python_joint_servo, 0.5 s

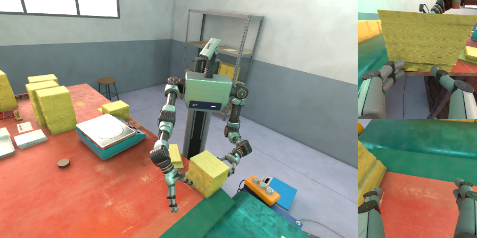R joints 66 3 28 37 -75 26, 774 -135 827, 34 55 -76, 85 -52 0, 126, tips 0 -82 141, 12 81 142, -12 82 142. L joints 3 0 109 58 -59 36, 575 69 826, 65 -72 -24, -74 -67 0, 54, tips 0 36 146, 12 -35 147, -12 -35 147. Torso joints 565. Camera 1373 -211 1591, -87 2 -50, -2 100 9
right.servo_j([1.155, 0.044, 0.495, 0.644, -1.312, 0.455])
right.gripper.move(0.126)
right.move_thumb(0.000, -0.082, 0.141)
right.move_index(0.012, 0.081, 0.142)
right.move_middle(-0.012, 0.082, 0.142)
left.servo_j([0.049, 0.003, 1.897, 1.007, -1.027, 0.630])
left.gripper.move(0.054)
left.move_thumb(0.000, 0.036, 0.146)
left.move_index(0.012, -0.035, 0.147)
left.move_middle(-0.012, -0.035, 0.147)
torso.move(0.565)

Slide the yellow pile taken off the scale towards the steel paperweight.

right.servo_j([1.149, 0.044, 0.532, 0.640, -1.337, 0.474])
right.move_index(0.012, 0.082, 0.143)
left.servo_j([0.058, 0.002, 1.914, 0.994, -1.043, 0.655])
left.move_index(0.012, -0.036, 0.147)
torso.move(0.535)
